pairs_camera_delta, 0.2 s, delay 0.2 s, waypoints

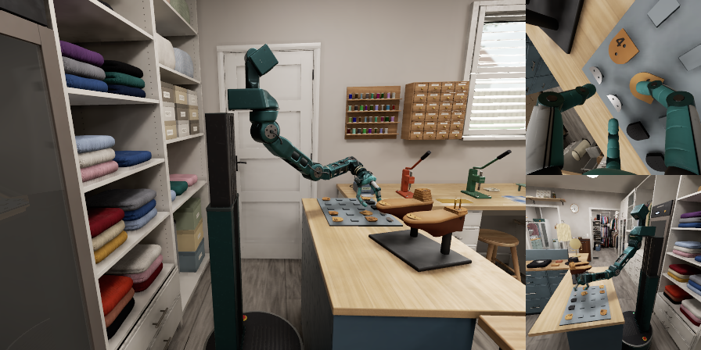R 565 132 1368, 30 93 -23, -19 29 94, 72, tips 0 -39 153, 41 24 152, -40 23 153. Base. Camera 1433, -2 -98 -21

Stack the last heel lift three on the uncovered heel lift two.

position x=-25 y=+13 z=+4 rotation rx=-7.8 ry=-4.1 rz=+5.8 grip=-1 thumb thumb_x=+0 thumb_y=+0 thumb_z=+0 index index_x=+0 index_y=+0 index_z=+0 middle middle_x=+0 middle_y=+0 middle_z=+0 | base forward=+0 left=+0 turn_left=-0.1
